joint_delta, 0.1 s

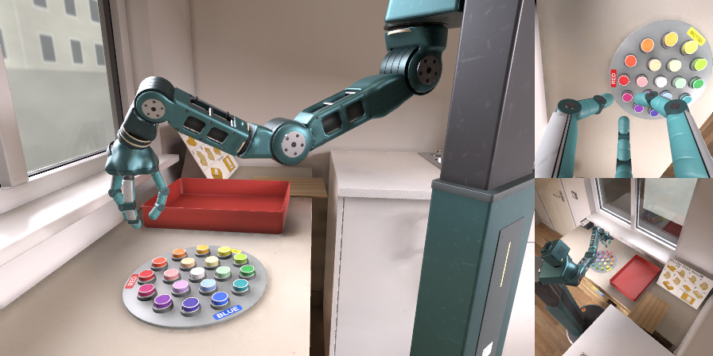R joints -76 60 58 -26 -87 -142, 277 581 978, 0 0 -100, -85 -53 0, 37, tips 0 -27 152, 23 13 152, -23 13 152. Torso joints 626. Base. Camera -394 735 1239, 79 -55 -27, -58 -82 -1

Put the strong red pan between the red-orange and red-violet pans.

R519479548502477485491t500505500i496497500m504498500 B500500500
